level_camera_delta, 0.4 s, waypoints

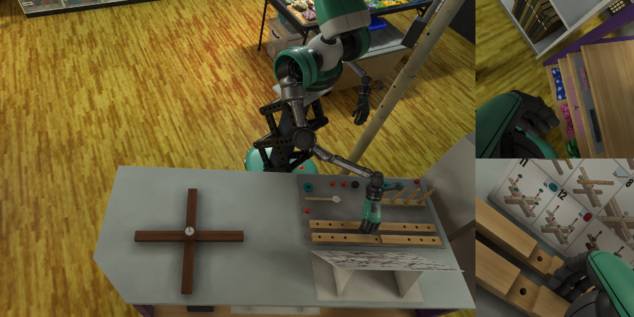R 654 1198 562, -1 100 0, -1 0 -100, 44, tips 15 18 125, 21 76 125, 4 76 125, -12 77 122, -28 79 109. L 766 1216 1204, -61 41 -68, -68 -71 19, 56, tips 15 -11 124, 21 -82 125, 4 -83 125, -12 -82 121, -28 -85 109. Base. Camera 2077, 6 80 59, 100 -8 0

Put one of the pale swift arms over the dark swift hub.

R500513500500500500501t500500500i500500500m500499500r500500500l500499500 L500500500500500500499t500500500i500499500m500500500 B500500500
